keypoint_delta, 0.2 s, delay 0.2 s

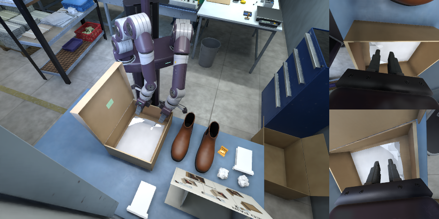R -128 806 578, -34 93 -15, 37 27 89, 25. L 14 811 526, -33 93 -13, -38 -26 -89, 25. Base. Camera 1727, 3 80 59, 100 -4 0

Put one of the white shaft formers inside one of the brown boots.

R515425494479467438505511502 L514425494491487475490497472 B500500500
